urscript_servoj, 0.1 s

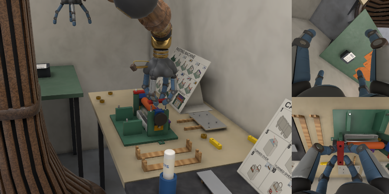R joints 71 75 -123 127 57 -75 20, 455 -295 173, 0 0 -100, 71 70 0, 31, tips 0 -26 178, 26 1 178, 1 25 178, -25 -1 178. L joints 14 93 100 130 -86 -80 -54, 204 660 383, 0 0 -100, 0 -100 0, 195, tips 0 110 179, 110 0 179, 0 -110 179, -110 0 179. Torso joints 546. Base. Camera 51 -1338 605, 30 89 -35, 95 -31 2
servoj([1.2430, 1.3136, -2.1420, 2.2181, 0.9975, -1.3043, 0.3485]) # right
rq_move(215) # right
set_thumb([0.000, -0.026, 0.178]) # right
set_index([0.026, 0.001, 0.178]) # right
set_middle([0.001, 0.025, 0.178]) # right
set_ring([-0.025, -0.001, 0.178]) # right
servoj([0.2434, 1.6242, 1.7506, 2.2688, -1.4963, -1.4003, -0.9437]) # left
rq_move(0) # left
set_thumb([0.000, 0.110, 0.179]) # left
set_index([0.110, 0.000, 0.179]) # left
set_middle([0.000, -0.110, 0.179]) # left
set_ring([-0.110, 0.000, 0.179]) # left
set_torso([0.546])
set_base([0.000, 0.000, 0.0000])

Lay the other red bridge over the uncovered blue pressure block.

servoj([1.2341, 1.3075, -2.1455, 2.2054, 1.0000, -1.3073, 0.3473]) # right
rq_move(235) # right
set_thumb([0.000, -0.021, 0.175]) # right
set_index([0.018, -0.005, 0.175]) # right
set_middle([-0.005, 0.019, 0.175]) # right
set_ring([-0.019, 0.006, 0.175]) # right
servoj([0.2427, 1.6242, 1.7507, 2.2683, -1.4963, -1.4002, -0.9423]) # left
set_base([0.000, 0.000, -0.0001])
